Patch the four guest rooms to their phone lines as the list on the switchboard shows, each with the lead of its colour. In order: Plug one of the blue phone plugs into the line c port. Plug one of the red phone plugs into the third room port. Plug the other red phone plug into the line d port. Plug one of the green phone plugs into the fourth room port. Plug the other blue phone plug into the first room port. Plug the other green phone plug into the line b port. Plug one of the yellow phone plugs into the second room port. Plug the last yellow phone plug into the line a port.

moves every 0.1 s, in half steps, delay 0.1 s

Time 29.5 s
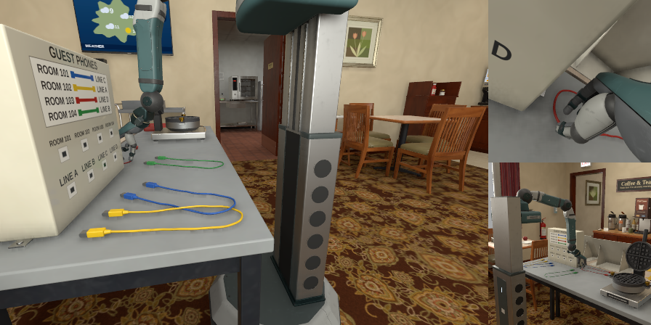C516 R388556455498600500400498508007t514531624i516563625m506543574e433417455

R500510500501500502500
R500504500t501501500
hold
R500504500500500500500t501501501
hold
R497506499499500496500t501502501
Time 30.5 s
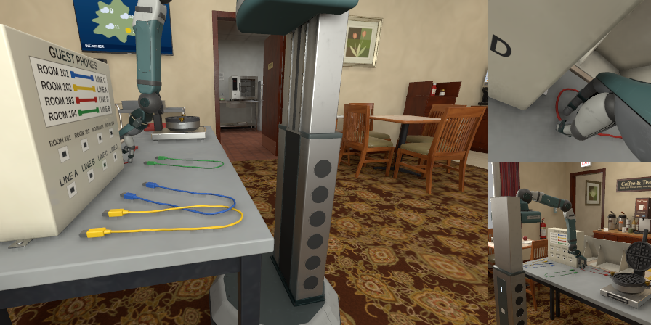C516 R387558455501600500400501508002t515534625i516560625m506543574e433418455

Rt500504500i501496500
Rt500504500i501494500
Rt500505500i501492499
Rt500505500i501492499
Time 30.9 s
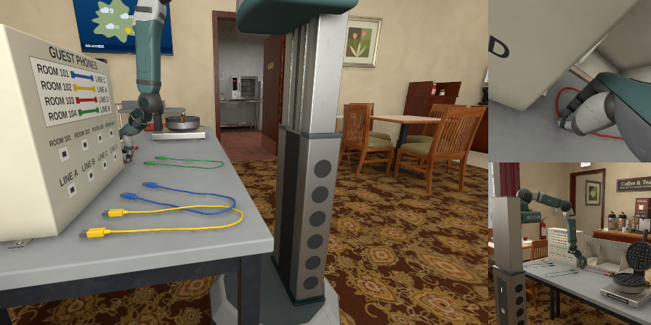C516 R387557455501600500400501508000t515540625i516557626m506543574e433418455

Rt499505500i501491498
Rt500505500
Rt500503498
Rt501508496i503487495m500500498
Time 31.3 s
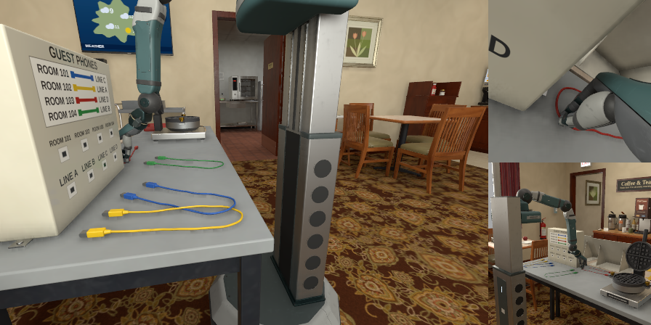C516 R387558455501600500400501508000t515543625i516554626m506543574e433418455

R506504501t501515494i503482493m500500497
R508492502501500497500i503482493m500500497
R507476503499500496500m500500497
R505468504499502496500m500500497
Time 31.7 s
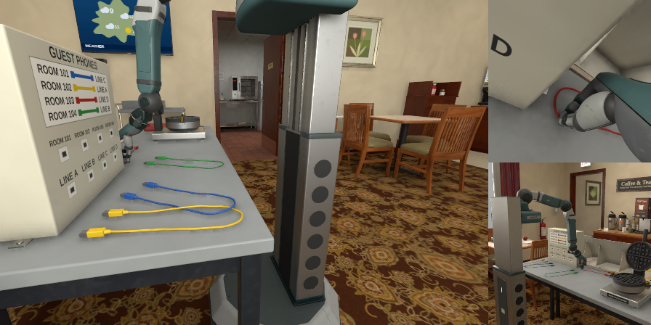C516 R388557455502600500400502508000t514543625i516552626m506544572e433417455

R504470502499502496500m500500497
R503484501m500500497
Rt502508498i501492498m500500497
Rt502507497
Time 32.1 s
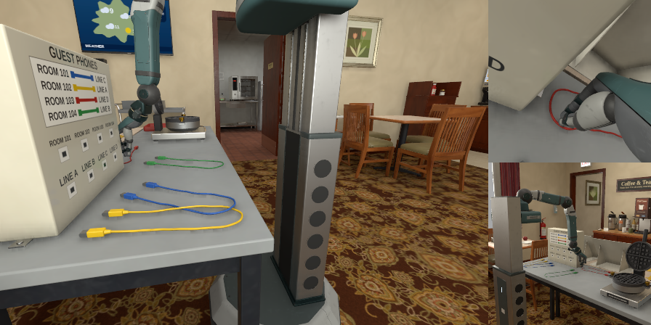C516 R389552455505600500400505508000t514543625i517552626m506544568e432411456

R498498501
Rt502509496i502490496m500500501
R500500500t502508497i502491497m500501498
Rt501504498i501495498
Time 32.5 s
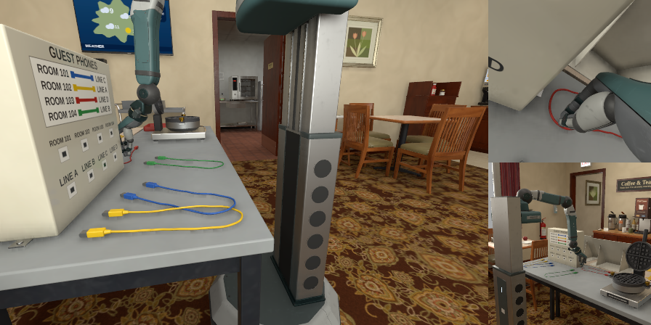C516 R389551456505600500400505508000t514542624i517552626m506544567e432411456

R508498502i501496499m500500499
R533488507499502498500t500500499i500499500m500499503
R561478510499504498500t500496499i499504500m500499507
R585478509499504496500t500493500i499507500m500499508
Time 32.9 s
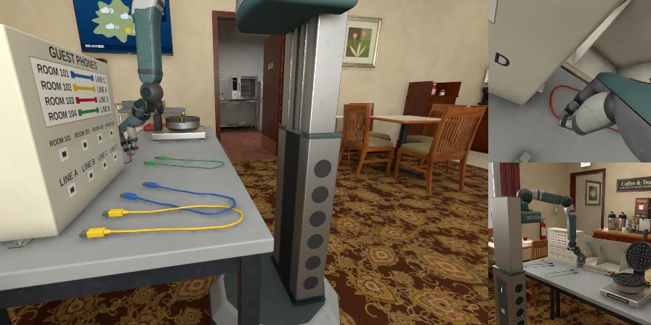C516 R394550456506600499401506510000t514541624i517553626m506544567e432409456

R593484504500502493500i499507500m500500506
R599490497499502491500i499506500
R601496494498502487500i499505499
R600498489498500487500
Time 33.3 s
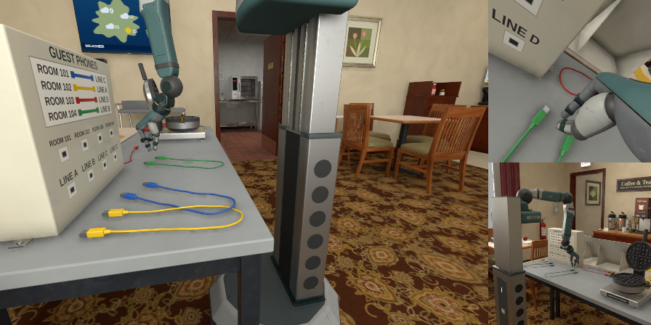C516 R415546457511599499401511512000t514535624i516555627m506543574e432403458

R600500489498500487500i500503499
R600502489498500487500t501500500
R600500489497500485500
R600500489497500485500
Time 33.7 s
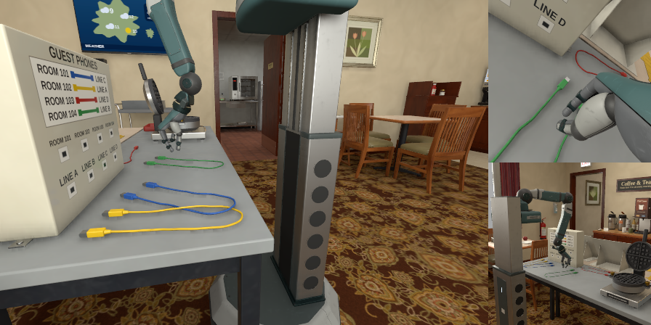C516 R437546454520598498403520512001t515535624i516559626m506543574e432404459

R600502489498500487500
R598506489498500487500t500501500
R587514491498500487500
R568534494498502487500
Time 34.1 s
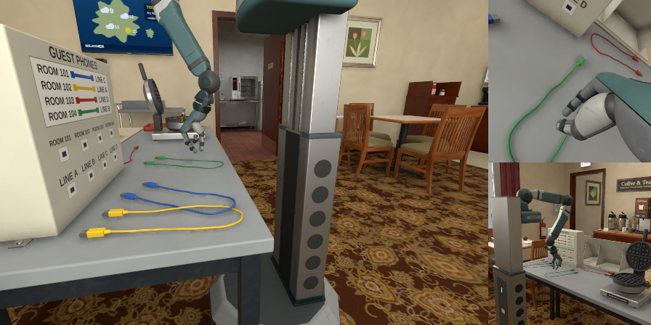C516 R459547452530595496405530511001t515535624i516559626m506543574e432408459

R545548499499502491500
R523546499499502496500
R509534499501500497500
R503518501
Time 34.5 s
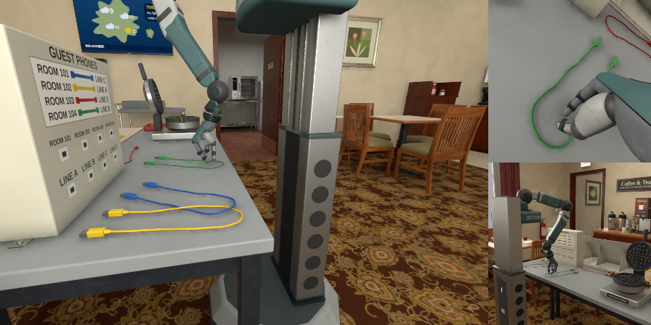C516 R468556451535593495407536512000t515536624i516559626m506543574e434419459

Ri500499500
hold
hold
R527502504499506498500i499502500
R553502508499510498500
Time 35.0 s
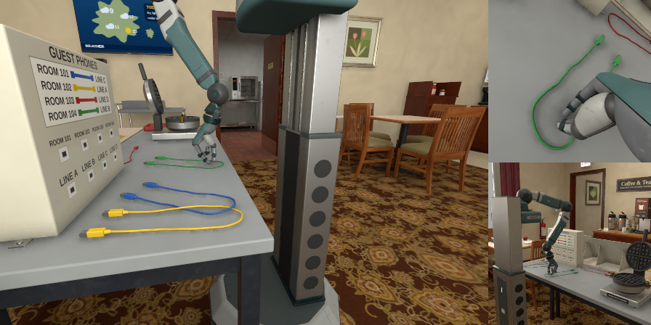C516 R468557451535593495407536512000t515536624i516556625m506543574e434420459

R567500507499510498500i499503501
R567500499501506497500i499504501
R551500483501492497500
R534502468501478497500
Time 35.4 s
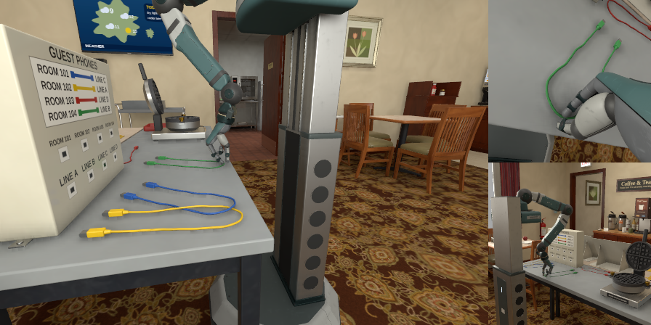C516 R482557451537593493409537517000t515536624i516557625m506543574e436427464

R521502460500470500500i499503501
R516502459500466500500
R511502459500464500500
R509502458500464500500
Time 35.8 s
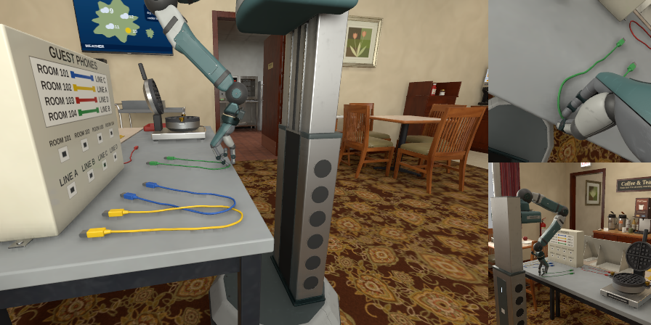C516 R486557444537593502407537496000t515536624i516557625m506543574e436430448

R509502458500466500500i499504501
R509502458500466500500
R509502458500466500500
R509502458500466500500i499505501
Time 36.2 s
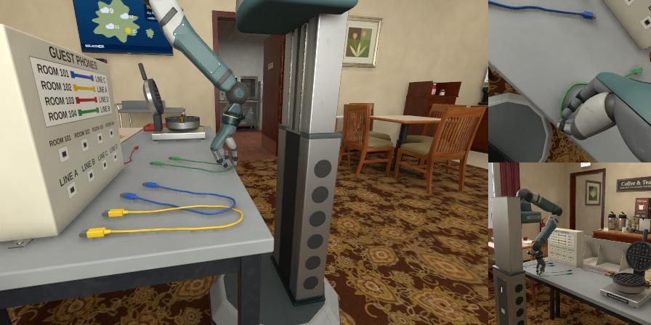C516 R488557436536593512411537472000t515536624i516557625m506543574e439430428

R510502457500466500500
R509502458500468500500
R509500466500476500500
R507500474500482500500
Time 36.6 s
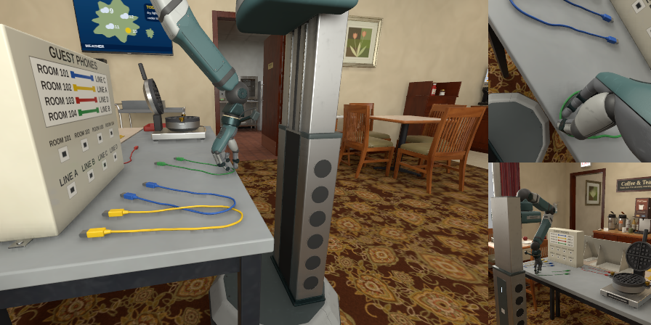C516 R489557428532593520420537452000t515536624i516557625m506543574e445428409

Ri499505501
R501502494
hold
hold
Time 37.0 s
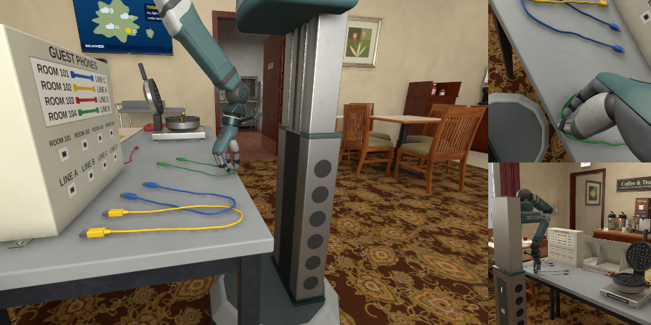C516 R490557426531593521423537448000t515536624i516558625m506543574e449427403

R487478506500510500500
R471456514500522500500i499505502
R458458523498530504500i500499500
R447474528497534507500i501496499
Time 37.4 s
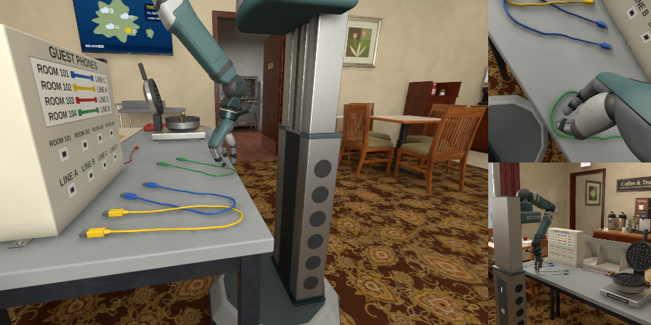C516 R486551428532593518418537456002t515536624i515563627m506543574e444423408

R436486530497534507500
R427490534498534508500
R416492540498534511500i500499500
R409492543497532514500
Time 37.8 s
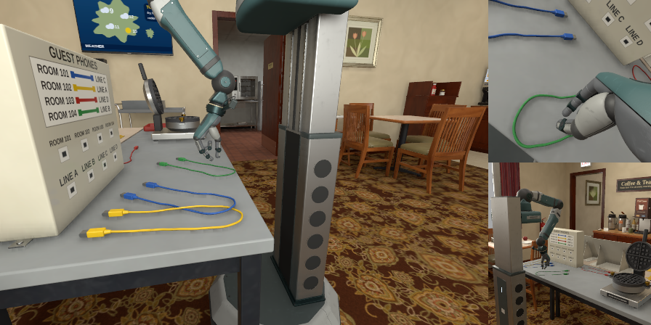C516 R471548434530595507407531478000t515536624i516558625m506543574e435416427

R405490545498528516500
R403490545500524514500
R403490545500520514500
R403490545500518514500
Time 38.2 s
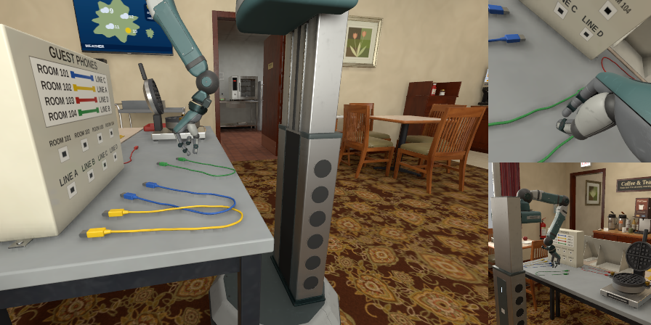C516 R450546443521598500402521498000t515536624i516558626m506543574e432409445

R403490545502514513500
R401492543502512513500
R402494540503510515500
R402494536501508516500
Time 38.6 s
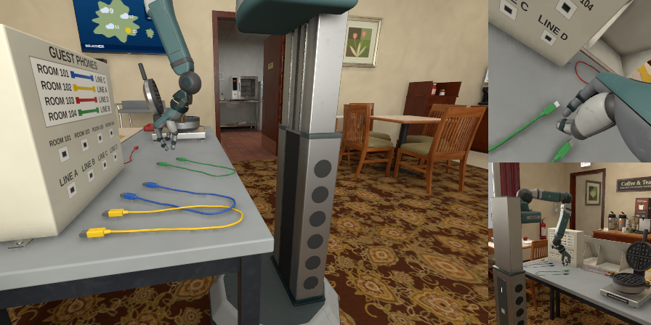C516 R428544452511599499401511508000t515536624i516558626m506543574e431403455

R399496528503506515500
R397500522502502513500
R397506517502500513500
R395510511502500513500
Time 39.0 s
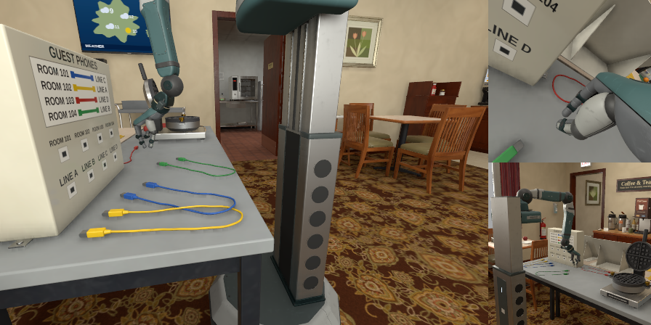C516 R406544458501600500401501512000t515536624i516558626m506543574e432403458

R396512506502498513500
R404516503502498513500
R428534499501498509500
R453550495501498504500
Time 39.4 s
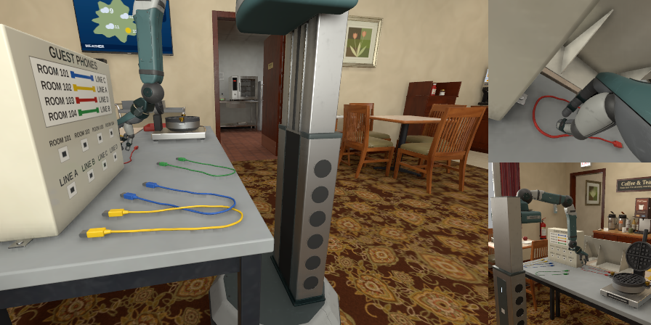C516 R384547459491600501401491511000t515536624i516558626m506543574e432409458

R477550494
R493540497499500503500
R502524499
R502508499
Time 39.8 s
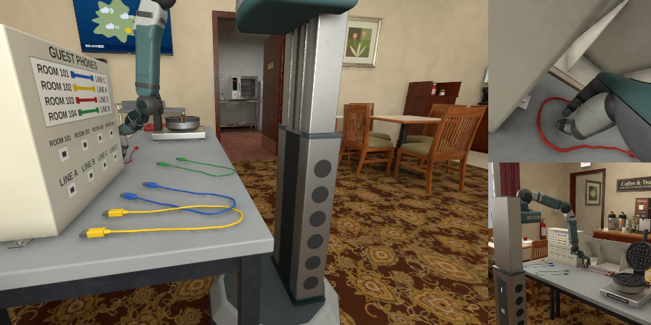C516 R379557458490600501401490510000t515536624i516558626m506543574e434421457

hold
hold
R519502478500494500500
R537502459500492500500t500500501
R555500464500494500500
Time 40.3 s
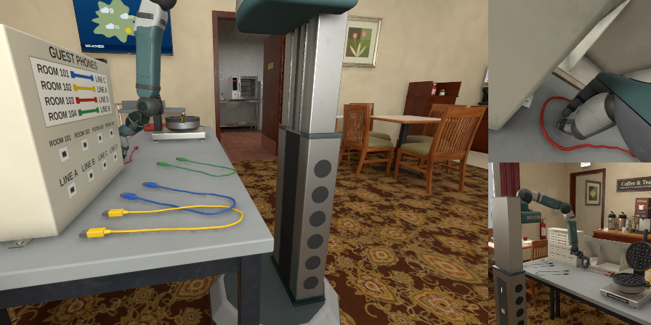C516 R381558456490599501401490508000t515537624i516558626m506543574e434422455

R566500476500496500500t500498501
R570502483500496500500
R571502480500496500500
R568502469500494500500t501497501
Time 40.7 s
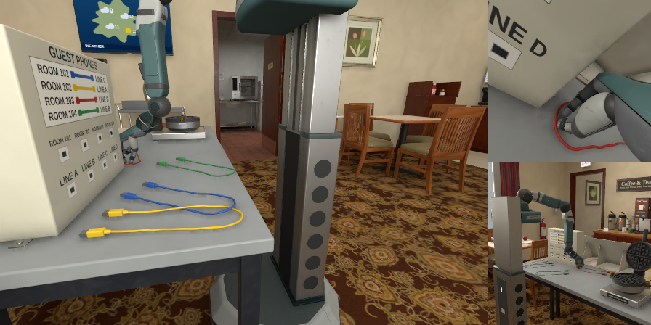C516 R393557451490599501401490505000t515537624i516558626m506543574e433420452

R565502460500490500500
R556502451501488497500
R549502444499484496500t500497500
R539502436499482496500
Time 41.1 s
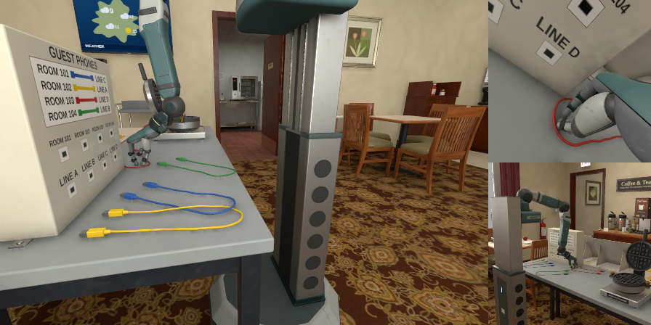C516 R407557443490599500401490498000t515537625i516558626m506543574e433420447

R532502431501482494500t500497500
R527502428501480494500
R527502428499480496500
R527502428499480496500
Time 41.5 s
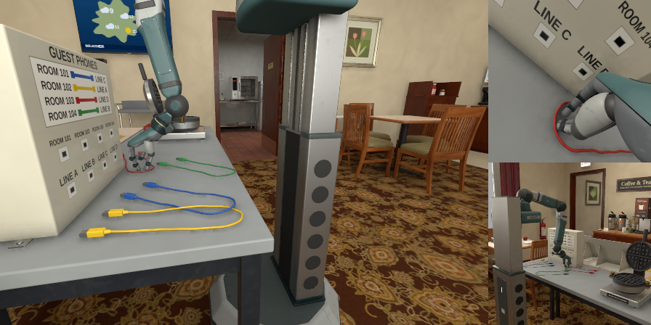C516 R414557429493600500402493484001t514535624i516558626m506543574e434419436

R525502429499480498500t502499501
R522502435500482500500
R518502447500486500500
R511502469
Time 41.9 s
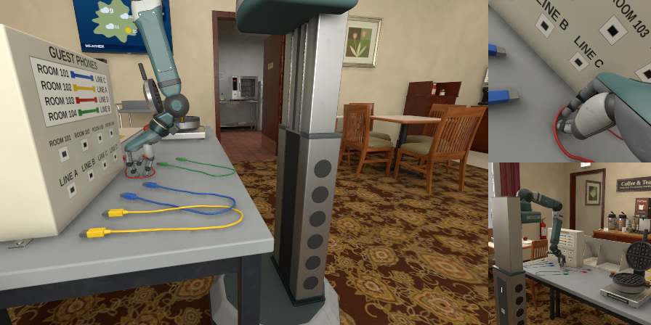C516 R419557415495600499405495470001t514535625i516558626m506543574e437419424

R504502488498498501500t502499500
hold
hold
R521502491499496498500t502499500
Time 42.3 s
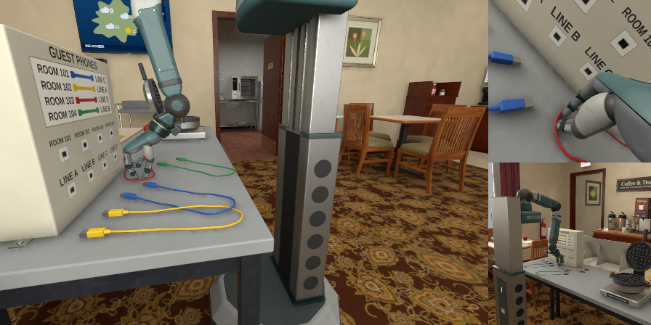C516 R421558411495600499406495467000t515535624i516558626m506543574e438419421

R541502485501492497500
R552502485501490497500
R556502483501490497500
R557502482501488497500
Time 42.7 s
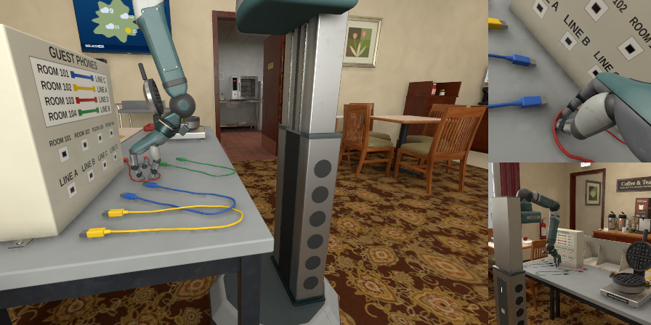C516 R428558408496600499408496462001t516535624i516558626m506543574e439419417

R559502480501486497500
R562502481501486497500t499500500
R563502480501486497500
R563502480501484497500t499501500
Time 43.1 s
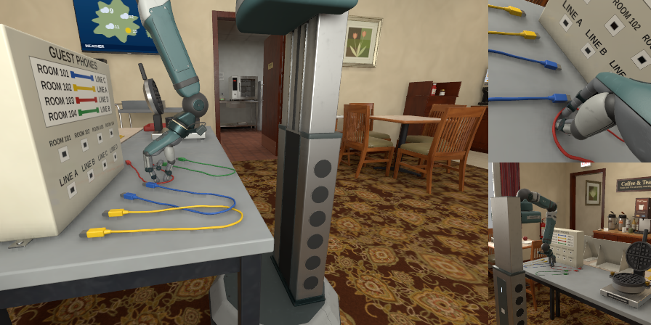C516 R440558404498600499412498453001t516535624i516558626m506543574e443421410

R563502480501484497500
R563502480501482497500
R566502483502482499500i500499499
R568502484502480499500
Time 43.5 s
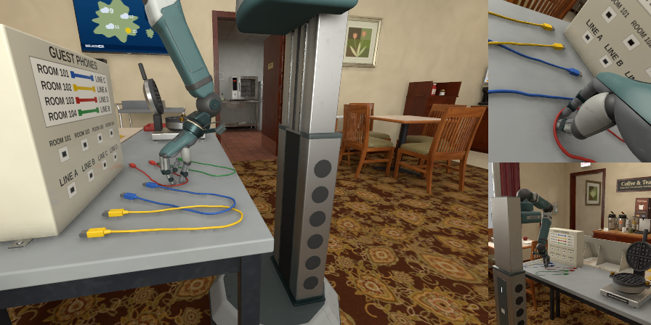C516 R453558400499600500418499443000t515536624i516558626m506543574e448423402

R569502486502480496500
R572502489502478496500
R573500491501478497500
R574500492501476497500t501500500i500501500
